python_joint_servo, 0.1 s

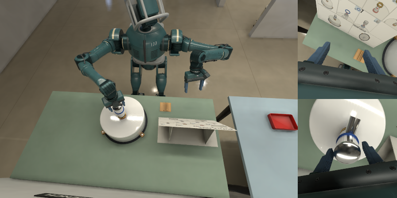R joints 104 26 -89 74 -80 100 -163, 539 -139 993, 1 0 -100, -53 85 0, 71. L joints 99 73 -69 124 -93 102 64, 409 321 1029, 39 9 -92, 26 -97 2, 83. Torso joints 301. Base. Camera 881 102 1736, -48 -6 -87, -7 100 -3
right.servo_j([1.812, 0.457, -1.554, 1.291, -1.398, 1.744, -2.851])
right.gripper.move(0.071)
left.servo_j([1.722, 1.269, -1.206, 2.166, -1.621, 1.784, 1.122])
left.gripper.move(0.083)
torso.move(0.301)
base.move(0.000, 0.000, 0.000)

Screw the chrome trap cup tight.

right.servo_j([1.813, 0.458, -1.554, 1.294, -1.398, 1.743, -2.849])
right.gripper.move(0.032)
